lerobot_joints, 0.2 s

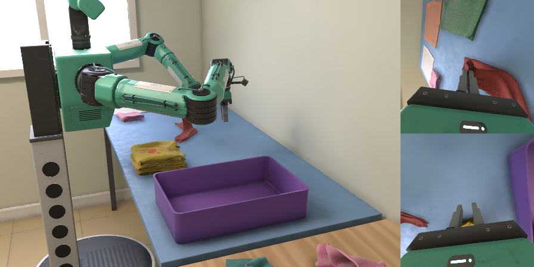R joints 83 46 -78 108 84 -96 71, 575 -213 210, 8 0 -100, -18 -98 -2, 23. L joints 98 27 -127 98 77 -99 79, 574 291 84, 0 71 -70, 15 -69 -71, 3. Torso joints 637. Base. Camera -58 -1732 740, 31 89 -34, 94 -33 -2
{"right_j1.pos": 83.4, "right_j2.pos": 46.1, "right_j3.pos": -78.0, "right_j4.pos": 108.0, "right_j5.pos": 83.7, "right_j6.pos": -95.7, "right_j7.pos": 71.2, "right_grip.pos": 21, "left_j1.pos": 98.1, "left_j2.pos": 27.3, "left_j3.pos": -126.8, "left_j4.pos": 97.7, "left_j5.pos": 77.1, "left_j6.pos": -99.1, "left_j7.pos": 79.3, "left_grip.pos": 3, "t1.pos": 637.0, "forward.pos": 0.0, "left.pos": 0.0, "turn_left.pos": 0.0}

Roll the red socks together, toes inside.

{"right_j1.pos": 83.4, "right_j2.pos": 46.1, "right_j3.pos": -78.0, "right_j4.pos": 108.0, "right_j5.pos": 83.7, "right_j6.pos": -95.7, "right_j7.pos": 71.2, "right_grip.pos": 21, "left_j1.pos": 98.1, "left_j2.pos": 27.4, "left_j3.pos": -126.8, "left_j4.pos": 97.9, "left_j5.pos": 76.8, "left_j6.pos": -98.9, "left_j7.pos": 79.7, "left_grip.pos": 0, "t1.pos": 637.0, "forward.pos": 0.0, "left.pos": -0.1, "turn_left.pos": 0.0}
